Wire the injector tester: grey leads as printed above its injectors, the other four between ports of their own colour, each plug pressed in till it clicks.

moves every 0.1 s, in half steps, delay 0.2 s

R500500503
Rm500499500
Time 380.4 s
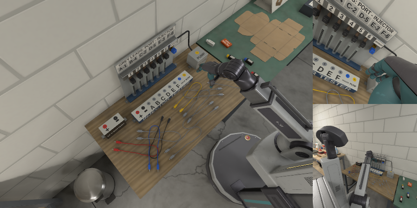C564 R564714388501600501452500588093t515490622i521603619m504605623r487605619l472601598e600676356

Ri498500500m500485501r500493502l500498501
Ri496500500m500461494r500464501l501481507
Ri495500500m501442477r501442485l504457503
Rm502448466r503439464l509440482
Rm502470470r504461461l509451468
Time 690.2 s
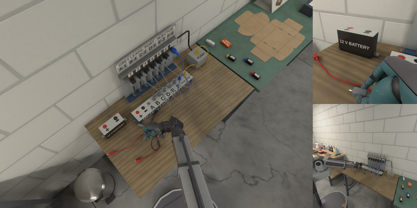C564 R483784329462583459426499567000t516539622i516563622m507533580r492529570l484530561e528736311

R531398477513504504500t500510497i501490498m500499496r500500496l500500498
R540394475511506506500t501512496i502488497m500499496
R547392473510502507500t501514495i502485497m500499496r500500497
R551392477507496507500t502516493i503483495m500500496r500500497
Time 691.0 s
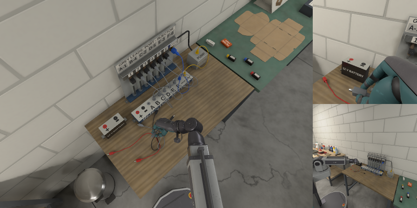C564 R498741320455585472427483566000t516539622i516563622m507532571r492528564l483531556e542703294

R530384501516494504500
R525382506520498506500
R520380506523500506500
R517380506524502504500
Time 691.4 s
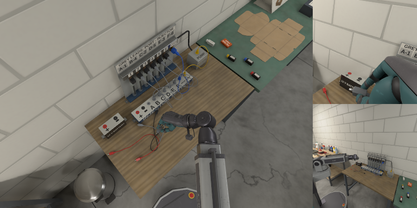C564 R504719320453585477424475561000t515540622i516563622m507532570r492528564l483531556e550685293

R516380504525502503500
R513378504527502504500
R511378506527502504500
R511380506525502503500
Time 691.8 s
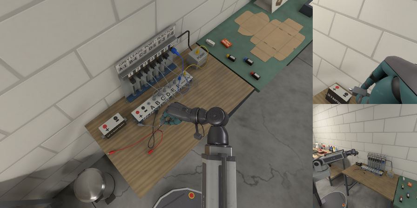C564 R509691321451587495426461555000t516540622i516563622m507532570r492528564l483531556e553667288

R508380506527502501500
R507382504528504503500
R506396503527508504500
R504412504524512504500
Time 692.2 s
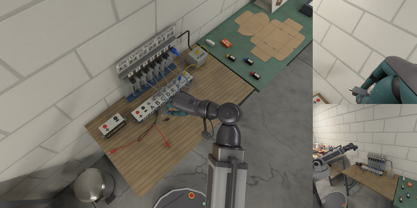C564 R511665323450586513427450547000t516540622i516563622m507532570r492528564l483531556e555649284

R504432504521514507500
R503450503518512507500
R500474503
R499490504
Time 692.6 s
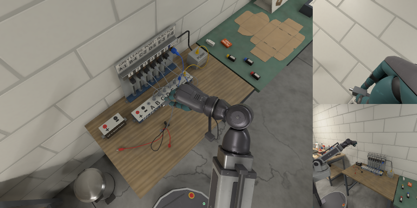C564 R512648323449580532433440544000t516540622i516563622m507532570r492528564l483531556e556637278

hold
hold
hold
hold
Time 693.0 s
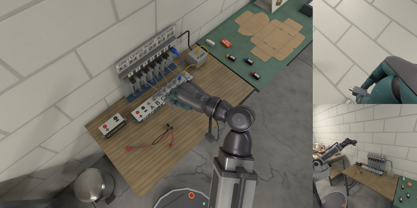C564 R512645324449579535434438544000t516539622i516563622m507532570r492528564l483531556e556636276

R497502503
R497502506
hold
hold
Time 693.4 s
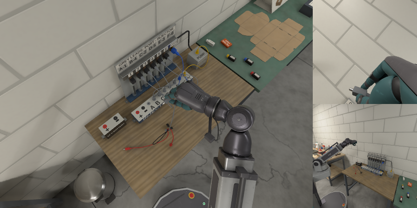C564 R512646324449579535434438543000t516539622i516563622m507532570r492528564l483531556e556636276

hold
hold
R499504501
R499530501
R499544504
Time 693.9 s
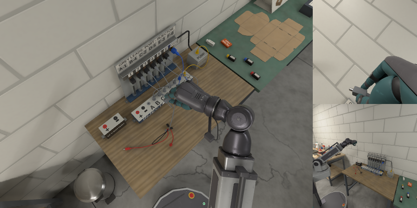C564 R512646324449579535434438543000t516539622i516563622m507532570r492528564l483531556e556636277

R500494503
R499442501t502516493i503482495
R499484501t501514494i502485496
R499548504t500508497i501491498
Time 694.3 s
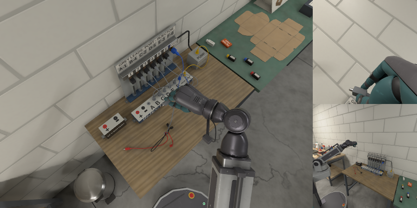C564 R512649324449579534434438543000t516539622i516563622m507532570r492528564l483531556e555639276

R500516503t500510496i502489497
R500452503t500513496i502487497
R500486503t500511496i502489497
R499548504t500509497i501491498
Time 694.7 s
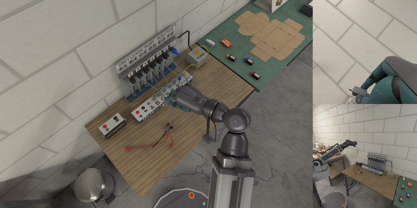C564 R512649324449579534434438543000t516539622i516563622m507532570r492528564l483531556e555639276

R499516501t500511496i501489498
R499446501t501513495i502487497
R499440501t500511496i502488498
R499474501t500509497i501491498
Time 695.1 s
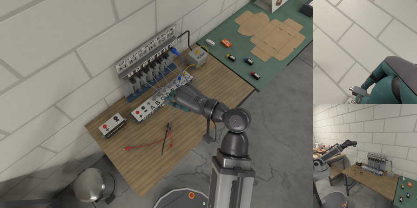C564 R512650324449579534434438543000t516539622i516563622m507532570r492528564l483531556e555639276

Rt500511496i502489498
Rt501514494i502488497
Rt501517493i502486496
Rt501518492i502484495
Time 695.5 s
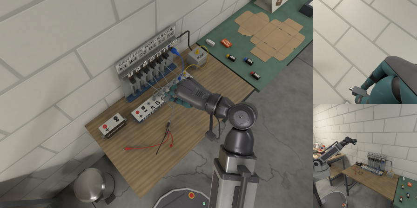C564 R512641324449579535434438544000t516538623i516562622m507532570r492528564l483531556e555632277

Rt501519491i503481494
Rt501520491i503480494
hold
R499490501
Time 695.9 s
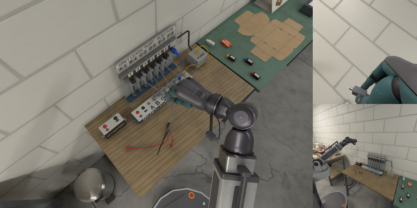C564 R512641324449579535434438544000t516539622i516562622m507532570r492528564l483531556e555632277

R496468499
R492474497
R490530496
R489550494
